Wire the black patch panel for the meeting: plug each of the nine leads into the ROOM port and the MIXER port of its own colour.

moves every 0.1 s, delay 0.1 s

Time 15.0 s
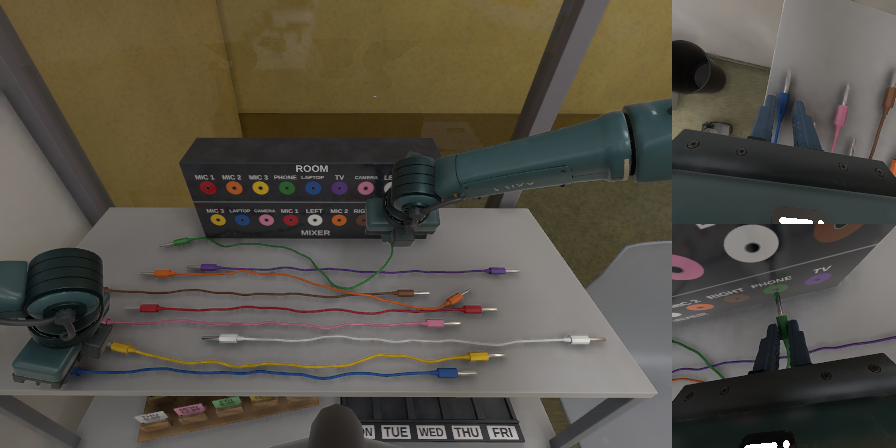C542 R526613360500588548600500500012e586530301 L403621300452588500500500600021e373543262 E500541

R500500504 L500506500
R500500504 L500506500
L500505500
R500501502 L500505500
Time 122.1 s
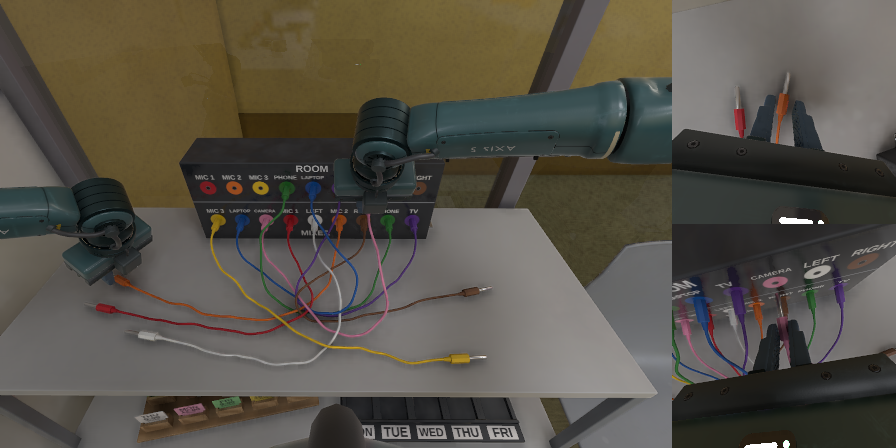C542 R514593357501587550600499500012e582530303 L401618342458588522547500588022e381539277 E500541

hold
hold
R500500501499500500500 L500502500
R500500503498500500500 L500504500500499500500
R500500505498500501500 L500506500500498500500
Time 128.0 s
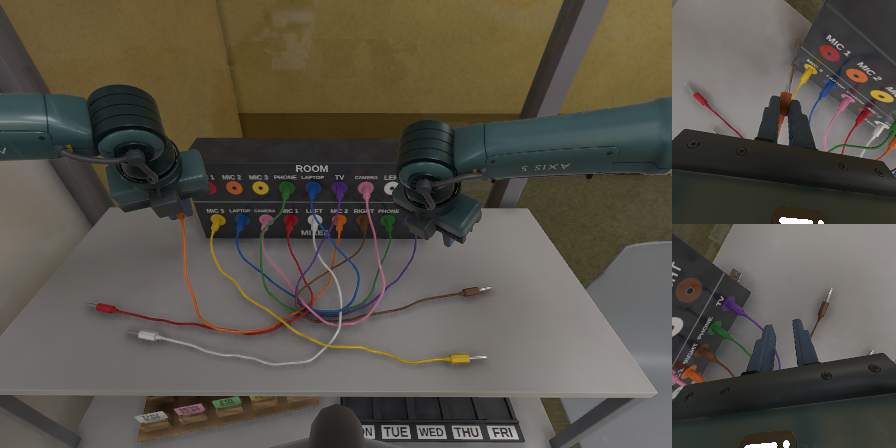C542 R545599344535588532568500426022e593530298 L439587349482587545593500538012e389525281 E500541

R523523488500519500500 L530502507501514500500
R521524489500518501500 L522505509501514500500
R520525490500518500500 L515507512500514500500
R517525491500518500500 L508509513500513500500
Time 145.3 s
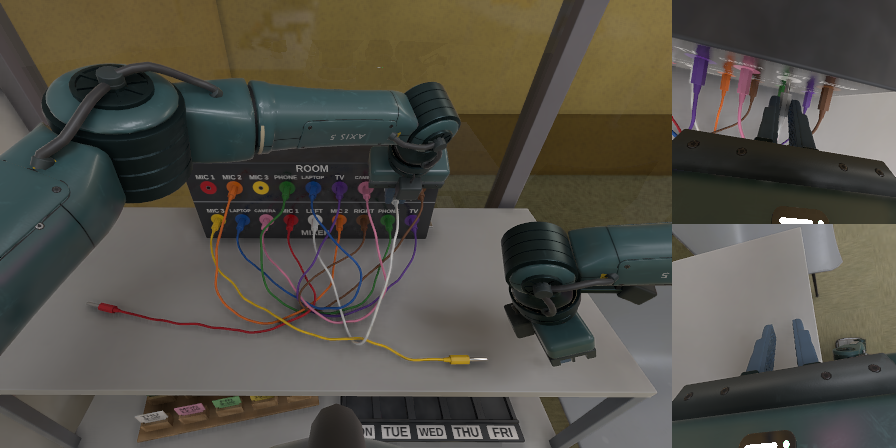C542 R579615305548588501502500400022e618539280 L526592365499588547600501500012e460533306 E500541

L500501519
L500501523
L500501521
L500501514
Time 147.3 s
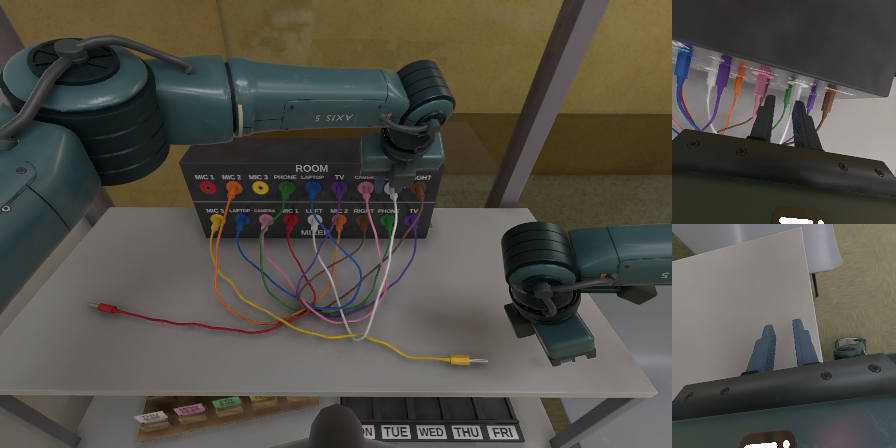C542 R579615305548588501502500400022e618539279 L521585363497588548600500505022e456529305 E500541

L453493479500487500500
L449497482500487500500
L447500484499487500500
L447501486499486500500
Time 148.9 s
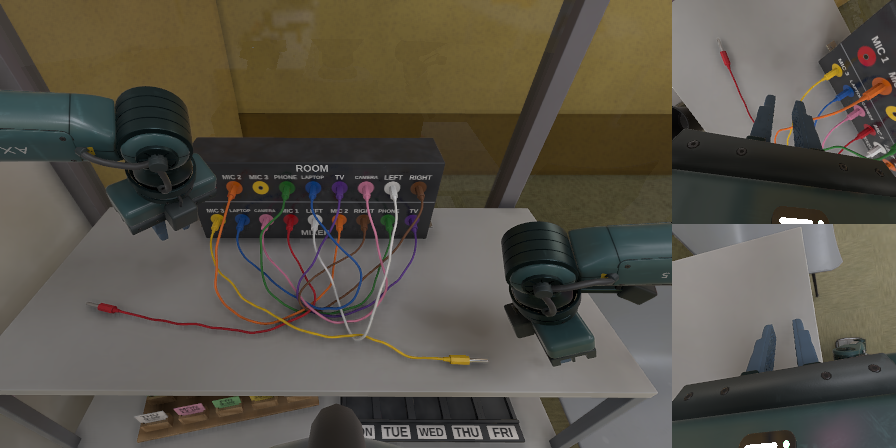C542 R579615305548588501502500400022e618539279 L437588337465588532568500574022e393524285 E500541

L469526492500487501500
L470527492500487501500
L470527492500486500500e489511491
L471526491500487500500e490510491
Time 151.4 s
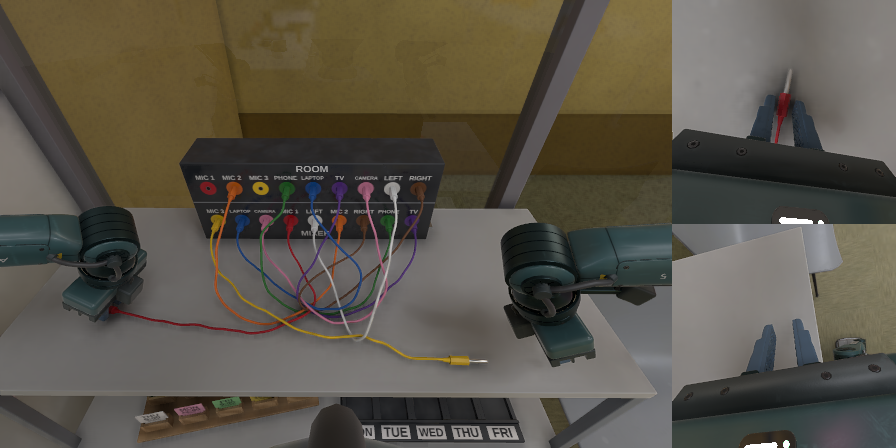C542 R579616305548588501502500400022e618539279 L402624327453588511522500597022e380541275 E500541

L501505500
L500500500
hold
hold
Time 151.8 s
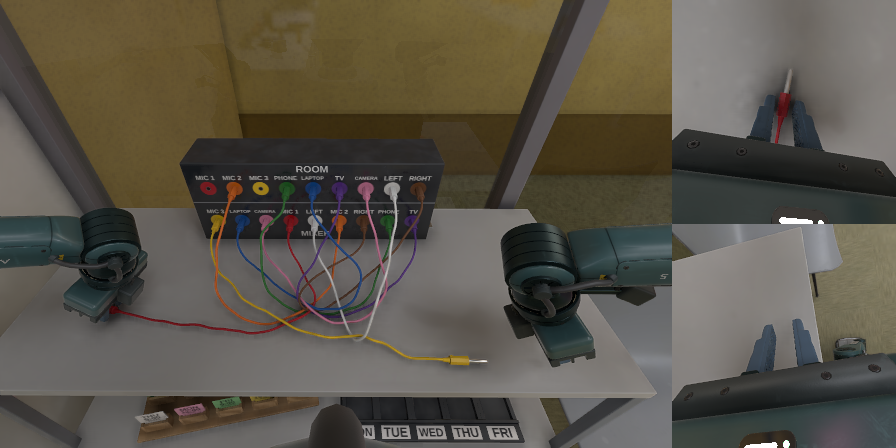C542 R579616305548588501502500400022e618539279 L402624327453588511523500597022e380541275 E500541

hold
hold
hold
L500500500500500500478
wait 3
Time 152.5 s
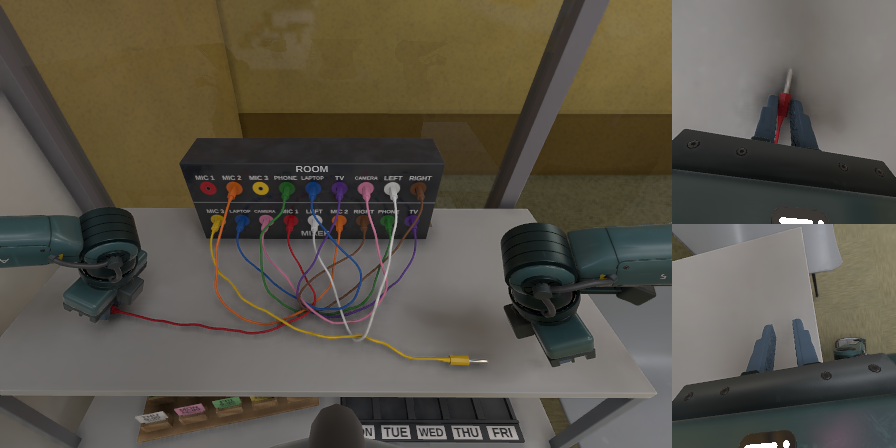C542 R579616305548588501502500400022e618539279 L402624327453588511522500597013e380541275 E500541

L501497500
L500491500
L500488500
L500492500
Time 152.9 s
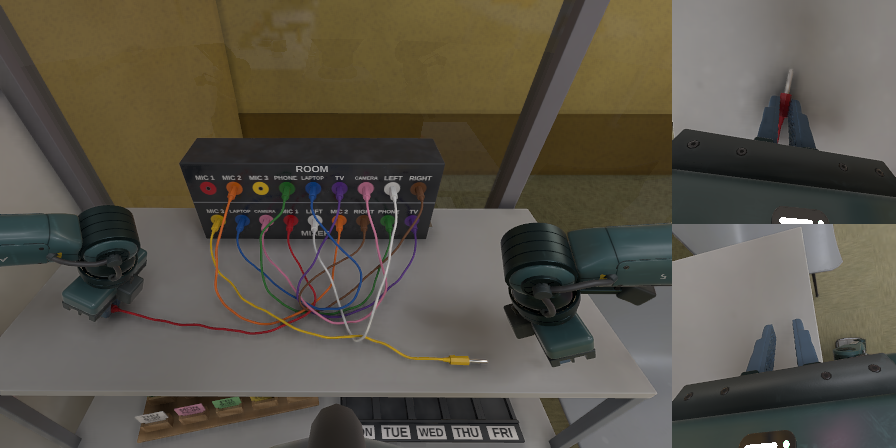C542 R579616305548588501502500400022e618539279 L402622327453588511523500597012e380540274 E500541

hold
hold
R500497500 L501494501500503500500
R500494500 L503486503500506500500
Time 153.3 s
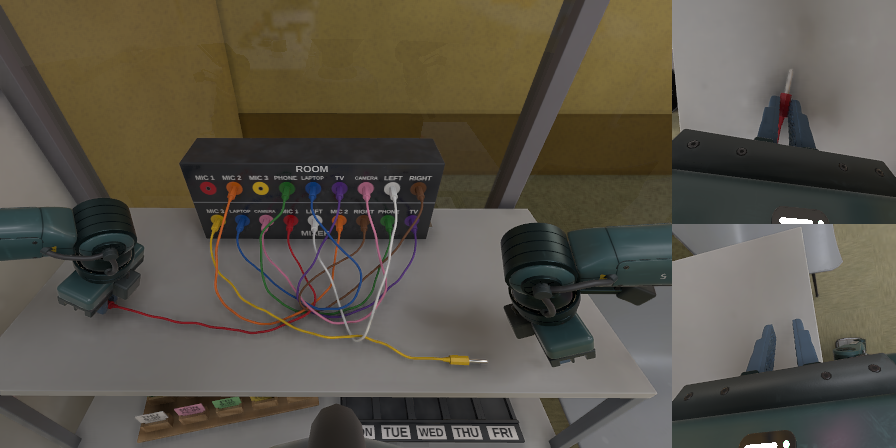C542 R579616305548588501502500400022e618539279 L403620327453588511523500597012e379540274 E500541

R498491500 L505476505501511500500
R496489500500501500500 L507469506500516500500
R492488500 L508464506500518500500
R488489499500501500500 L509464507500518500500
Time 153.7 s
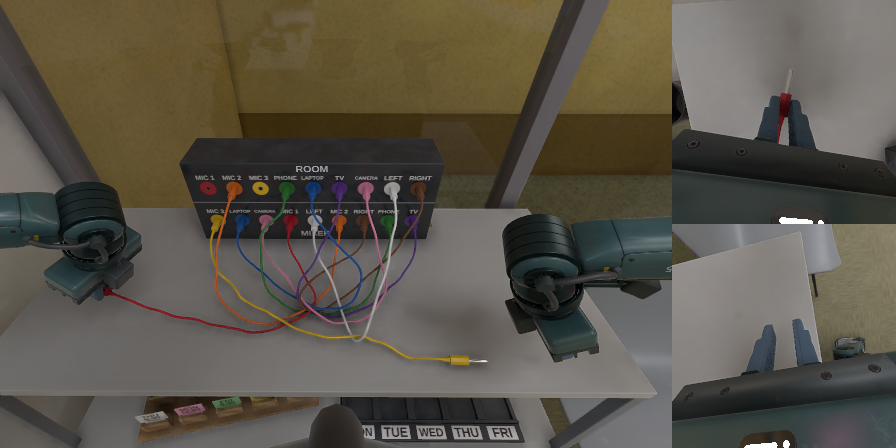C542 R578612305548588501501500400022e618538279 L405611329456588518538500593012e378537271 E500541

R482492500500501500500 L512467509500518500500
R478496500500501500500 L516471511500519500500
R475499500500501500500 L523478515500519501500e505489506
R473501500500501500500 L528483519500519500500e510488513
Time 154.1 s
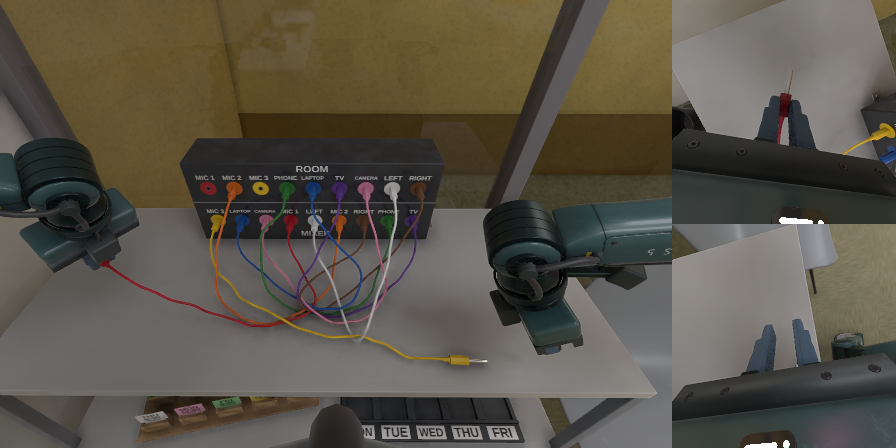C542 R571609305548588500500500400022e613536284 L410597333462588530561500579012e376533267 E500541

R473502500500501500500 L531486521500518500500e512489516
R473502500500501500500 L532487521500518500500e513489516
R473502500500501500500 L532488519500519500500
R473503500500501500500 L532489520500519500500
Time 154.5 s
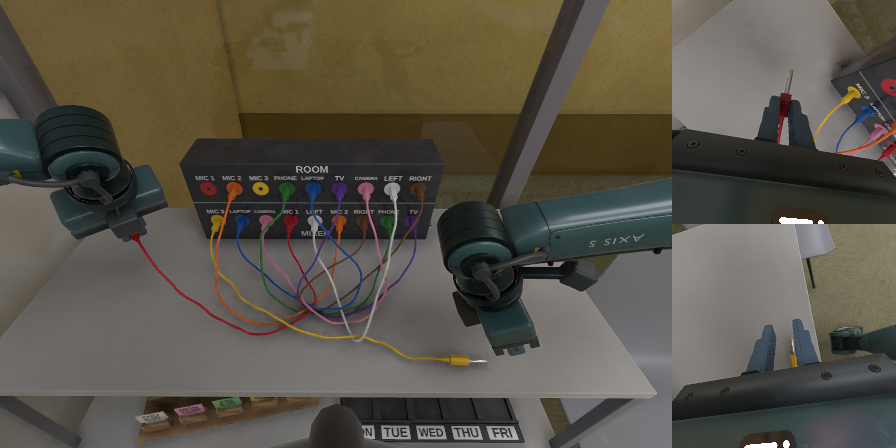C542 R560609304548587499498500400022e604537293 L423590341471588538580500559012e381528274 E500541

R477506500500501500500 L530494519500519499500
R481509500 L528499518500519499500
R486512500500501501500 L522504518500518500500
R490514500500501501500 L515507517501518500500
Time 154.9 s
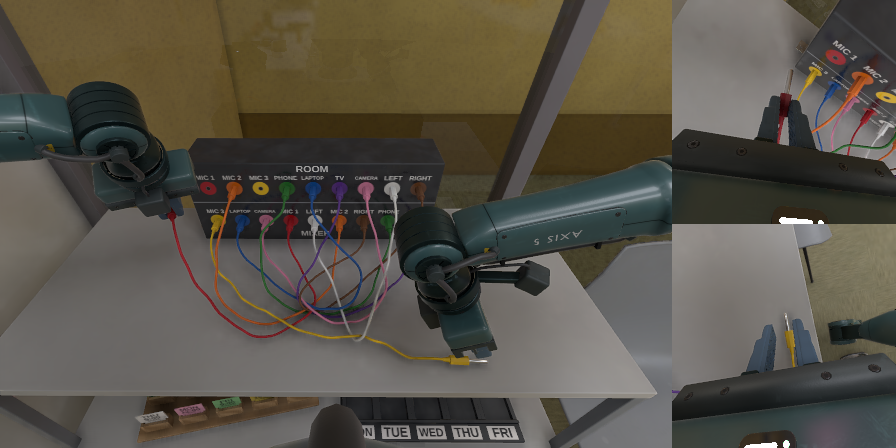C542 R549612304549587498497500400022e594539299 L435587349483588545594500534012e386526279 E500541

R495515500500501500500 L509509516501518500500
R498513500 L503509515500517500500
R500509500 L501508511500514500500
R500506500 L501506508500510499500
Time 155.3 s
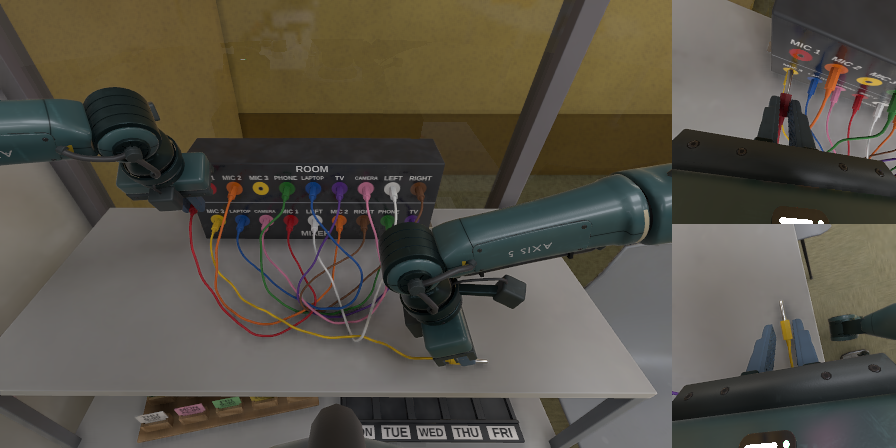C542 R547618304548587498496500400022e591544301 L440591357497588548600500506012e387530281 E500541

R500503500500501500500
L500501501500501500500
hold
hold
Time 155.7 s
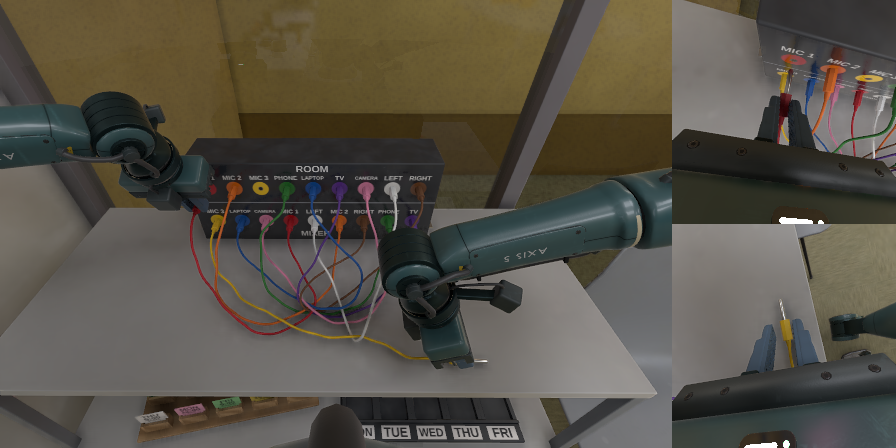C542 R547619304549587497495500400022e591544301 L440592358500588548600500500012e387530281 E500541

hold
R499502500 L501500502
R499504500 L501500504
R499506500 L501500505
R499506500e498500502 L500499504
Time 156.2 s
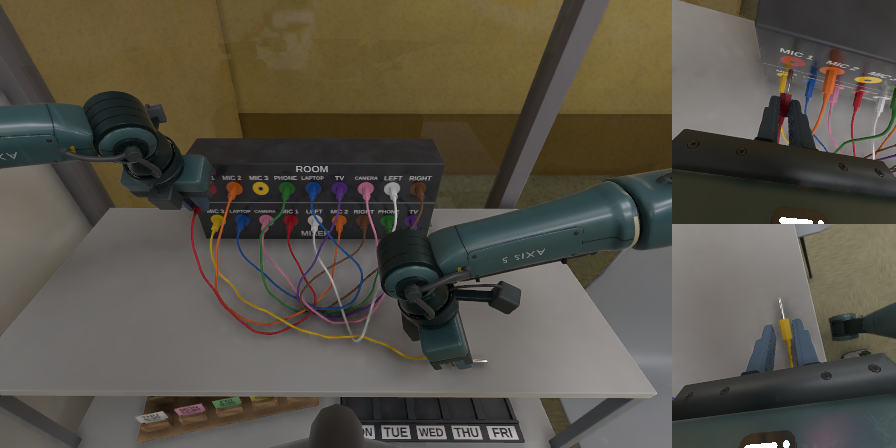C542 R546620304548587497495500400022e590545301 L440592359500588548600500500012e387530282 E500541

R500506500 L500499504
R500505500 L500500505
R500506500 L500500505
R500506501 L500500504
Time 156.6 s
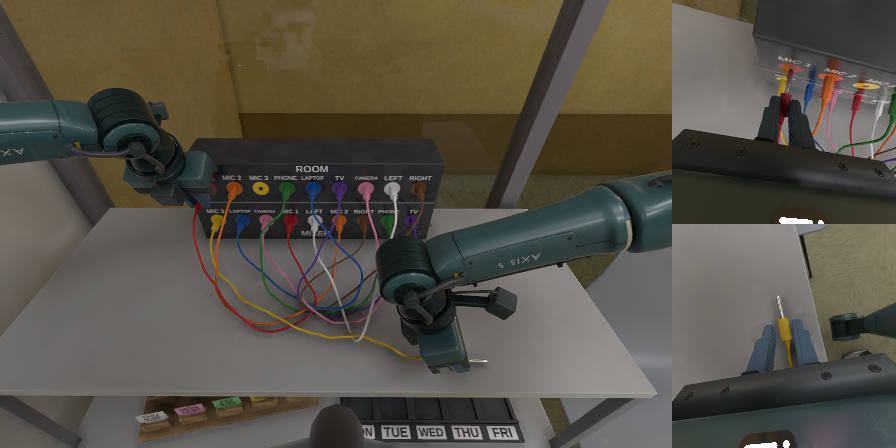C542 R546623304549587497495500400022e589546302 L440592361500588548600500500012e388530283 E500541

R500506500 L500500504
R500506500 L500501504
hold
R500503500
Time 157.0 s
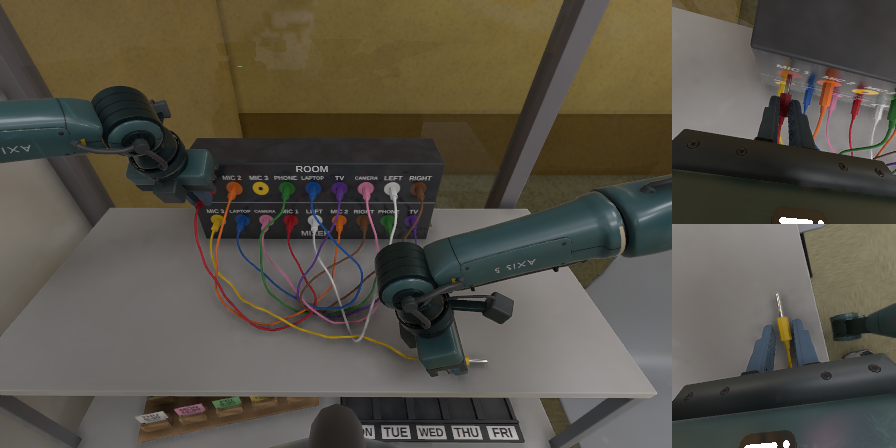C542 R546625304549587497495500400023e589547302 L440592363500588548600500500012e389531284 E500541

hold
hold
R500502500500500501477 L500500505499500500500
R500501500 L500500510
L500500514
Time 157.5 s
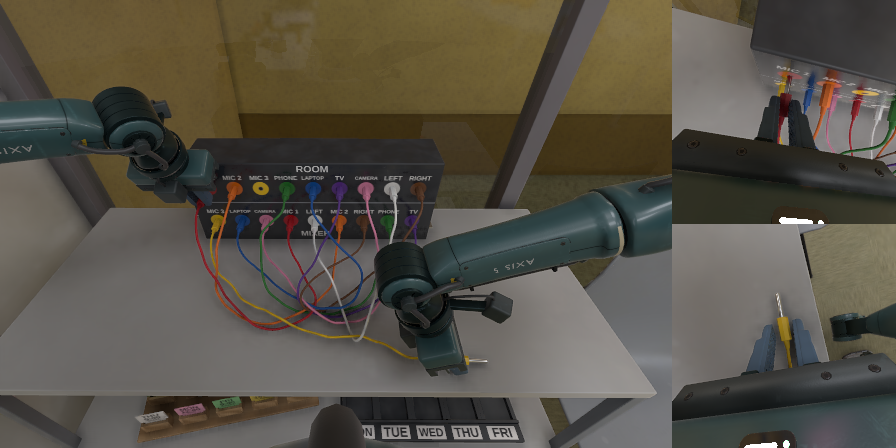C542 R546625304548588497495500400014e589547302 L440592364500588547600500500012e390531285 E500541

L500500518e509498508
L500500519
L500501522
L500501519
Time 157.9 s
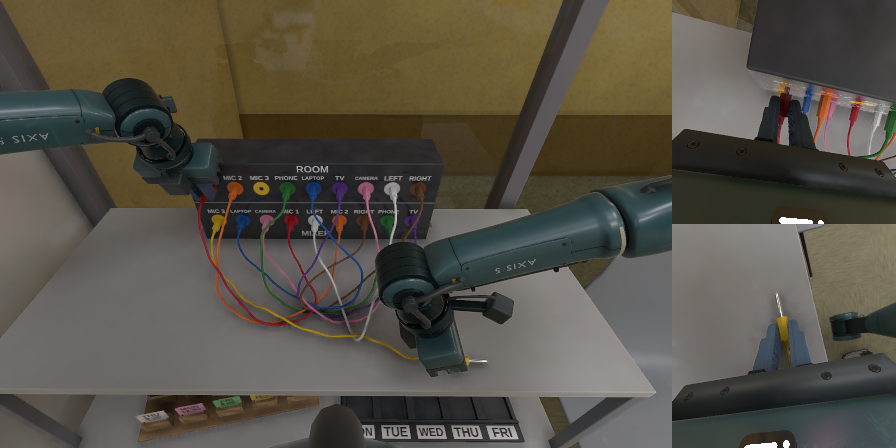C541 R546625305548588497495500400012e589547302 L440592368500589546600500500012e392530288 E500541

R500499502 L500500512
R500494502 L499500506
R500489501 L500500501
R500491500 L500500500
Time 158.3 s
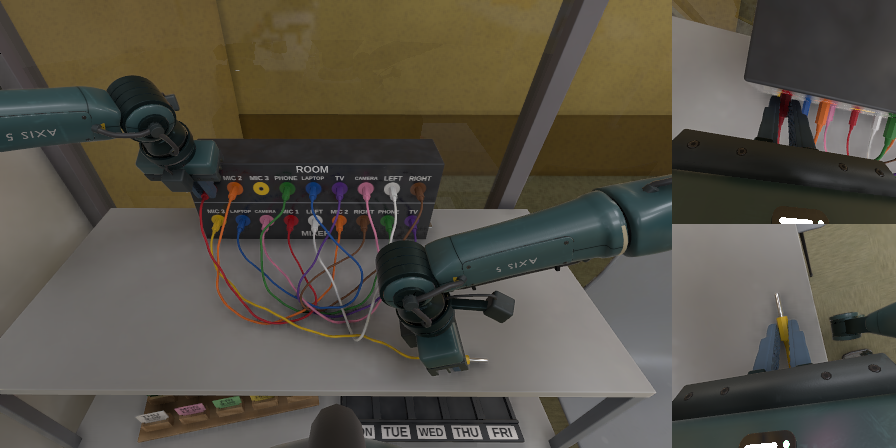C542 R546624305548588497495500400012e589546302 L440593369500589545600500500012e393530288 E500541

L500500500
hold
hold
L500500500502500500500
hold
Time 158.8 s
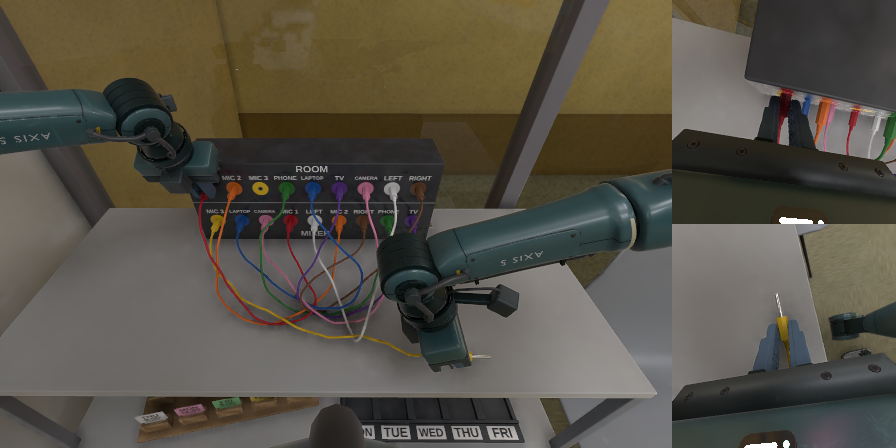C542 R546621304548588497495500400012e590545301 L440593368500588547600500500012e392530287 E500541

hold
hold
L500500500500500500510
hold
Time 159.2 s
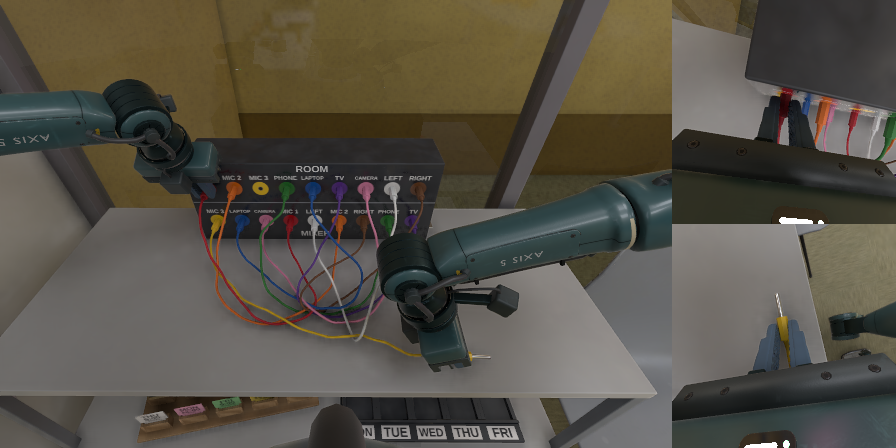C542 R546621304548588497495500400012e590545301 L440593368500588548600500500012e392530287 E500541

hold
hold
R500496500501498500500 L500498499
R499488501501495500500 L500495498
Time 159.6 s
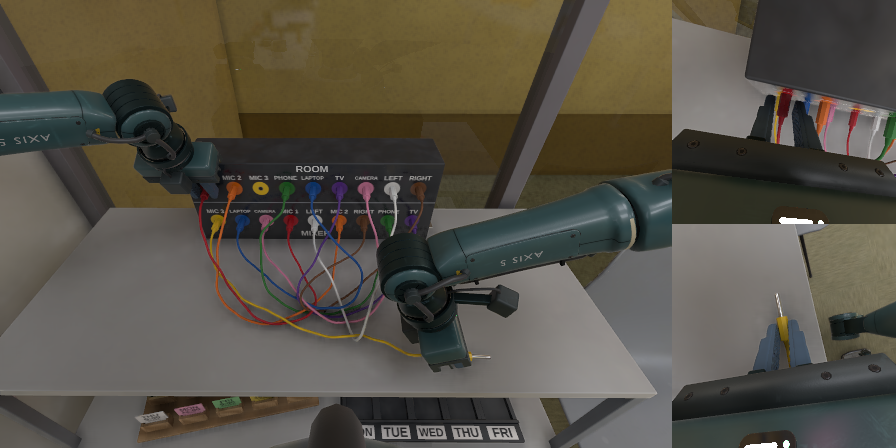C542 R546621304548588497495500400012e590545301 L440593368500588548600500500022e392530287 E500541

R496477503500491500500 L500491495
R491466506500486500500e497475500 L499488492500499500500
R483460510500483500500e486464502 L497486490500496500500
R476461515500482500500e479464503 L494486487500493500500
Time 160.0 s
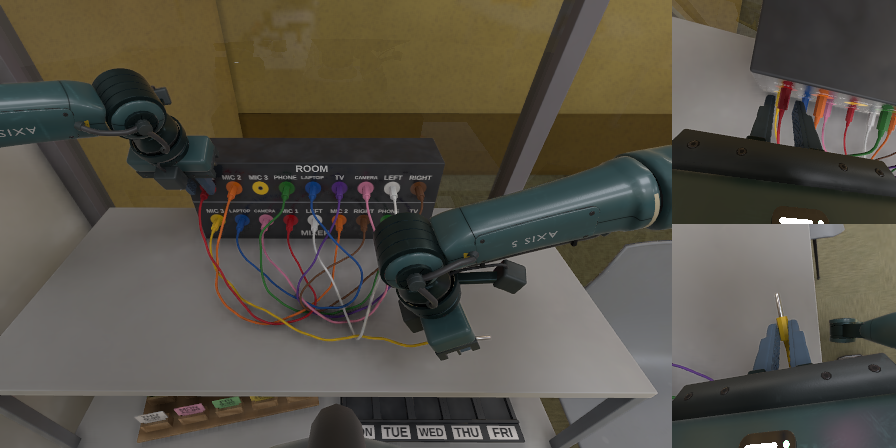C542 R543610306547588506511501401012e589538301 L440588366499588548600500502022e391529285 E500541

R470466519500482500500e475474504 L492488485500491500500
R465474521501482500500e474484505 L490491483500489500500
R461479523501482500500e470487505 L489493483500487500500
R458484525501481500500 L487496485500486500500
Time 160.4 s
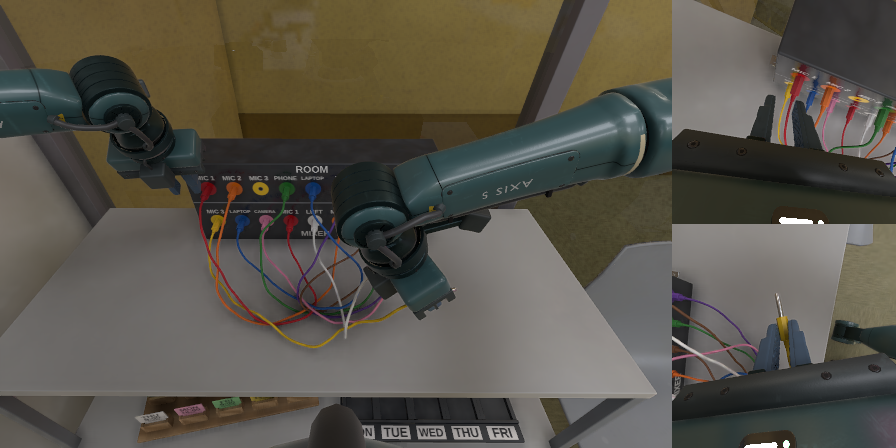C542 R528596315543588520541501409012e576525303 L436583358491588547598500519022e387526281 E500541

R457486526501481500500 L484500488500486500540
R456488526501481501500 L481503490500487500540
R455487525501482501500 L480506491499487501540
R456487525500482500500 L480507491499486501540
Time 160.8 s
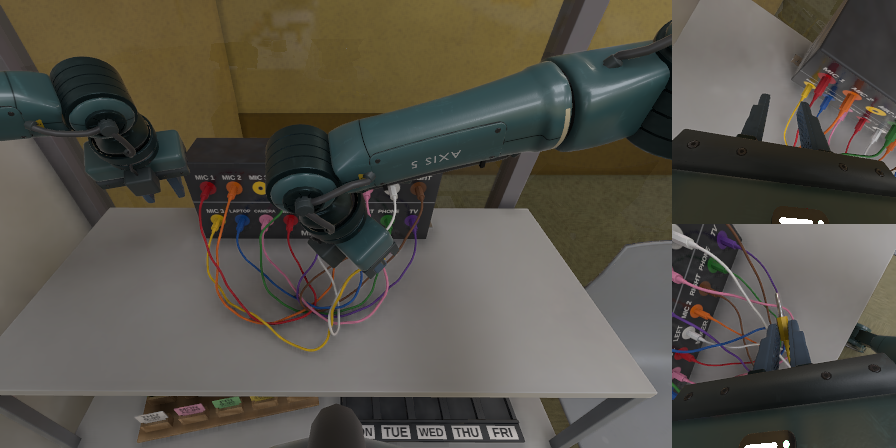C542 R511590325536588531561502421012e566523305 L429584354483588545593499536039e385526278 E500541

R456487525501481500500 L480507491500486500540
R456488525501481501500 L479507491500487500540e494501493
R455490525501481501500 L479507492500487500540e495501494
R455494526501481500500 L479507492500486500539e495501494
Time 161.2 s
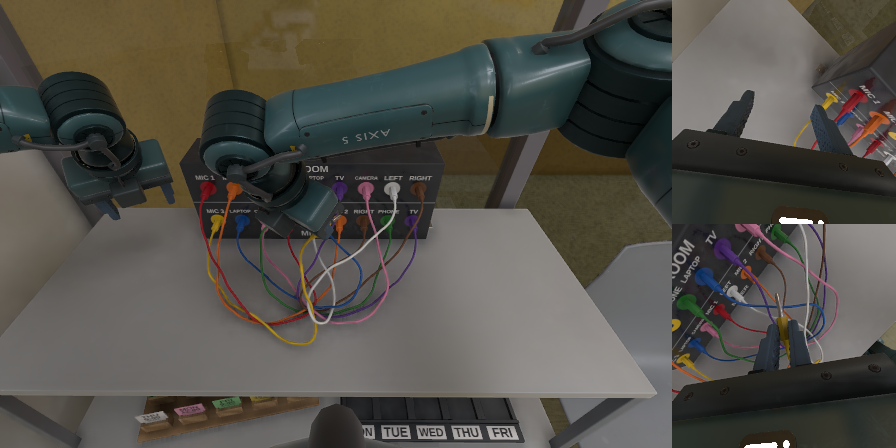C542 R492585336526588540580503441012e553523305 L421587350474588541585500553075e383527276 E500541

R455498525501481500500 L479507491500486500500
R455501524500481501500 L480506491500487500500
R460507523500481501500 L480507491500487500500
R468514521501481501500 L480507491500487500500
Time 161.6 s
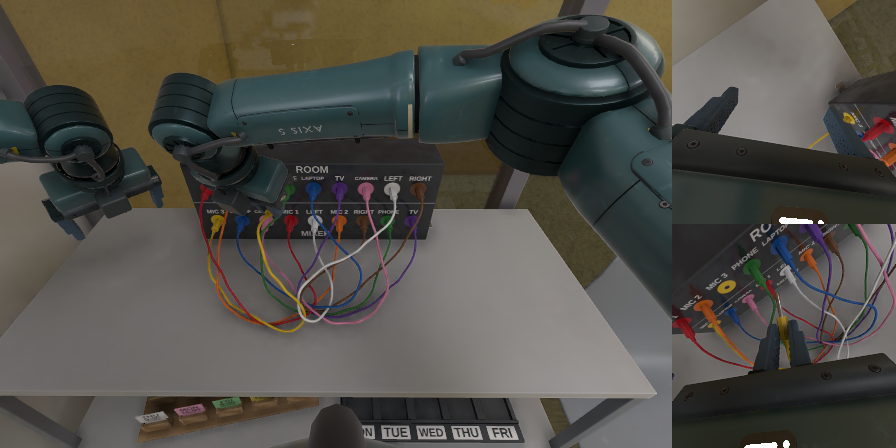C542 R473585346514588546594504465012e540526303 L412590346467588535572500569109e381528273 E500541

R478518520501482501500 L481507492500487500500
R489518520501482500500 L483506492500488500500
R496515517501484500500 L486504494500490501500
R499511512500489501500 L490503496500493501500
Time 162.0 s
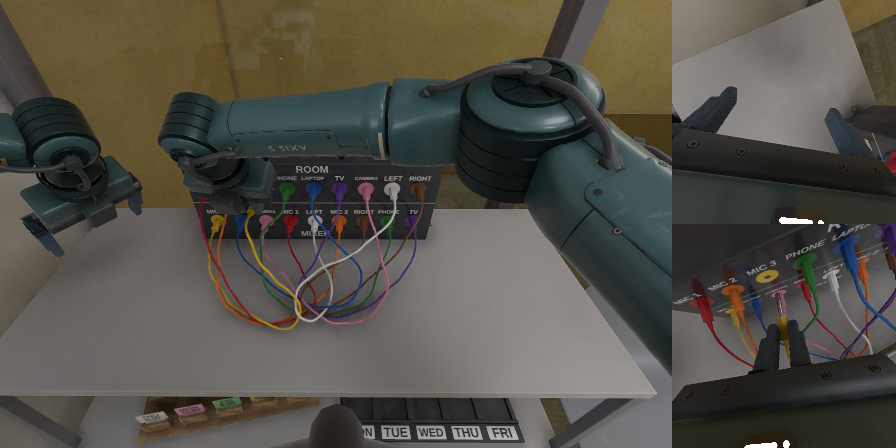C542 R465592355499587550600504494012e536533304 L403593343461588528557500582109e379531270 E500541

R499506507500493501500 L494502498
R500502503 L497501499500499500500
hold
hold
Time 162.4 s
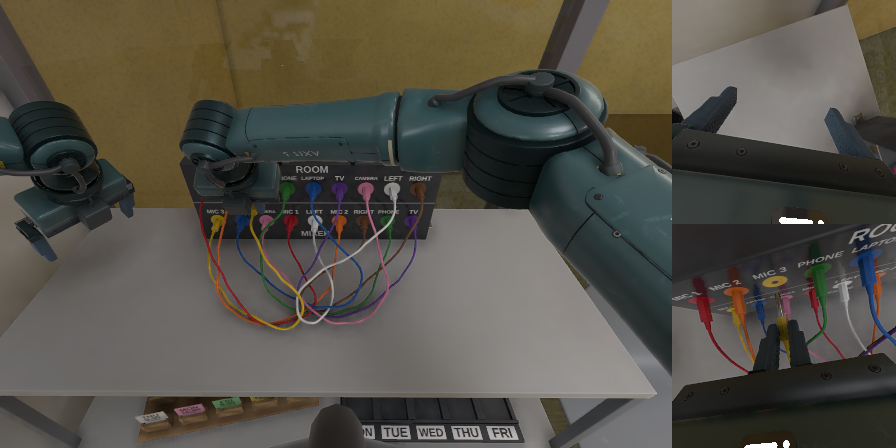C542 R465594357495587550600505500012e537534304 L402593342459588526554500584109e378531270 E500541

R500500500
R500500501
R499500503498500500500
R499500505
R499500505498500500500
